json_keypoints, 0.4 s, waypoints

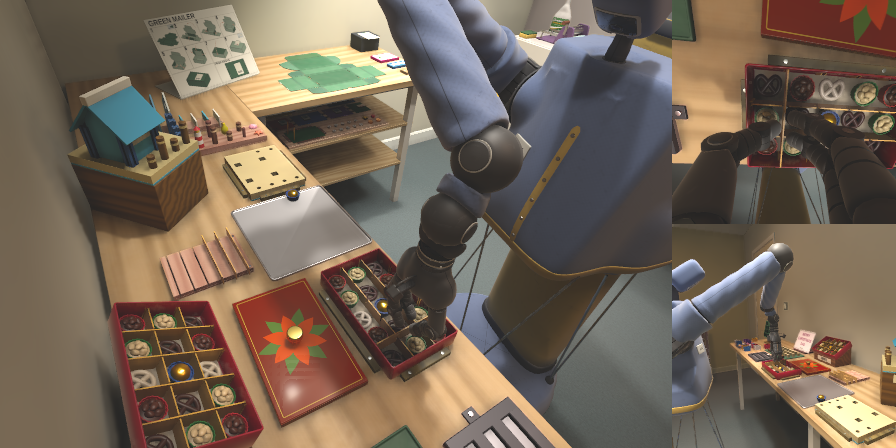R 557 233 66, 0 -6 -100, 24 -97 6, 6, tips 0 -15 176, 15 14 178, -15 14 178. Base. Camera 855 599 674, -26 -71 -65, -95 31 5
{"arm": {"points": [557.0, 240.5, 185.6, 554.3, 245.6, 65.0, 560.6, 220.0, 66.6], "thumb": [0.0, -15.1, 176.3], "index": [15.2, 13.7, 177.9], "middle": [-15.2, 14.0, 178.0]}, "base": [0.0, 0.0, 0.000]}

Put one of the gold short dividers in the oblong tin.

{"arm": {"points": [562.3, 218.6, 195.9, 552.8, 251.6, 80.1, 558.9, 226.0, 75.4], "thumb": [0.0, -15.0, 176.6], "middle": [-15.2, 14.2, 178.0]}}
